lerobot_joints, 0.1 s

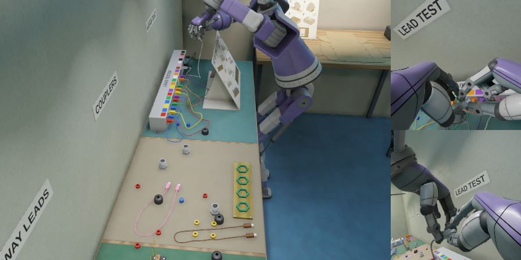R joints 60 62 -47 116 163 -26 -49, 442 -60 266, -13 93 -34, 74 32 59, 0, tips 17 37 124, 25 56 126, 6 45 63, -10 43 55. L joints 148 6 -104 112 87 -95 132, 432 -39 274, 3 0 -100, -86 -51 -3, 27, tips 15 -26 124, 24 -68 125, 6 -68 125, -10 -40 66. Torso joints 428. Base. Camera 266 1704 966, 8 -79 -60, -99 -10 -1
{"right_j1.pos": 60.1, "right_j2.pos": 61.8, "right_j3.pos": -47.1, "right_j4.pos": 115.6, "right_j5.pos": 162.6, "right_j6.pos": -26.4, "right_j7.pos": -49.1, "right_grip.pos": 0, "right_thumb_x.pos": 16.7, "right_thumb_y.pos": 37.1, "right_thumb_z.pos": 123.8, "right_index_x.pos": 25.1, "right_index_y.pos": 55.6, "right_index_z.pos": 125.7, "right_middle_x.pos": 6.4, "right_middle_y.pos": 45.4, "right_middle_z.pos": 62.7, "right_ring_x.pos": -10.0, "right_ring_y.pos": 43.1, "right_ring_z.pos": 55.4, "left_j1.pos": 148.2, "left_j2.pos": 6.0, "left_j3.pos": -104.5, "left_j4.pos": 111.6, "left_j5.pos": 87.1, "left_j6.pos": -94.6, "left_j7.pos": 131.8, "left_grip.pos": 28, "left_thumb_x.pos": 15.2, "left_thumb_y.pos": -26.1, "left_thumb_z.pos": 124.4, "left_index_x.pos": 23.6, "left_index_y.pos": -67.7, "left_index_z.pos": 125.2, "left_middle_x.pos": 6.0, "left_middle_y.pos": -67.7, "left_middle_z.pos": 125.1, "left_ring_x.pos": -9.9, "left_ring_y.pos": -40.0, "left_ring_z.pos": 65.9, "t1.pos": 428.2, "forward.pos": 0.0, "left.pos": 0.0, "turn_left.pos": 0.0}

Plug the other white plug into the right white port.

{"right_j1.pos": 46.6, "right_j2.pos": 49.3, "right_j3.pos": -30.7, "right_j4.pos": 109.4, "right_j5.pos": 158.5, "right_j6.pos": -38.7, "right_j7.pos": -61.3, "right_grip.pos": 0, "right_thumb_x.pos": 19.4, "right_thumb_y.pos": 54.2, "right_thumb_z.pos": 117.1, "right_index_x.pos": 20.1, "right_index_y.pos": 35.6, "right_index_z.pos": 115.7, "right_middle_x.pos": 6.4, "right_middle_y.pos": 44.7, "right_middle_z.pos": 63.4, "right_ring_x.pos": -9.9, "right_ring_y.pos": 42.3, "right_ring_z.pos": 56.2, "left_j1.pos": 148.2, "left_j2.pos": 6.0, "left_j3.pos": -104.5, "left_j4.pos": 111.6, "left_j5.pos": 87.1, "left_j6.pos": -94.6, "left_j7.pos": 131.8, "left_grip.pos": 28, "left_thumb_x.pos": 15.1, "left_thumb_y.pos": -26.2, "left_thumb_z.pos": 124.4, "left_index_x.pos": 24.1, "left_index_y.pos": -68.4, "left_index_z.pos": 125.9, "left_middle_x.pos": 6.0, "left_middle_y.pos": -68.5, "left_middle_z.pos": 125.3, "left_ring_x.pos": -10.0, "left_ring_y.pos": -39.8, "left_ring_z.pos": 65.9, "t1.pos": 428.1, "forward.pos": 0.1, "left.pos": 0.0, "turn_left.pos": 0.0}
